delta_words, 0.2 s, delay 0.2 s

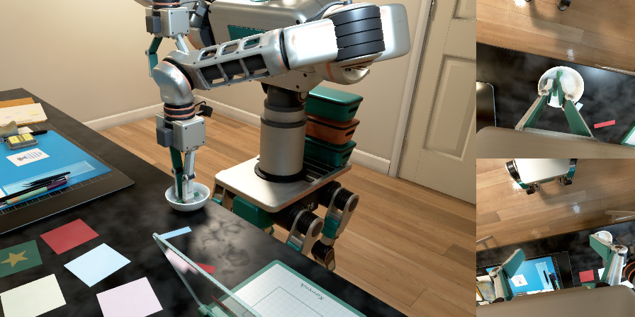R -166 265 994, 0 100 0, 69 0 -72, 144. L -118 458 782, 1 100 0, 69 -1 -72, 14. Camera 1244, 0 43 90, 100 -1 0

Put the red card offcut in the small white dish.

R right 0 open 1 L up 17 near 1 cw 1
